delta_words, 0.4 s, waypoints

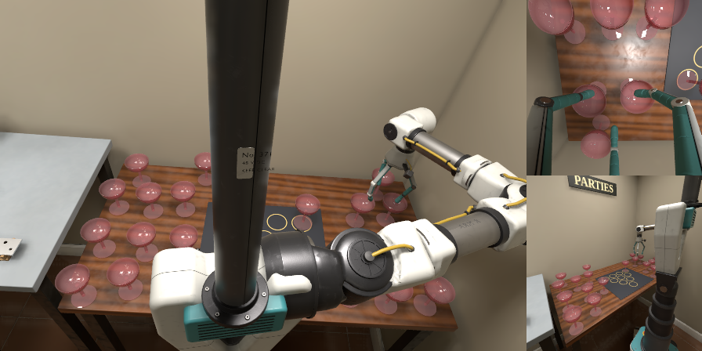R 466 824 778, -1 100 0, -86 -1 51, 88, tips 0 -50 199, 44 25 199, -43 25 200. Base. Camera 1733, 5 70 71, 100 -7 0

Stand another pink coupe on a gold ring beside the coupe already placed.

R right 59 down 8 away 6 tipright 1 open 1t500500500i500500500m500500500 B500500500
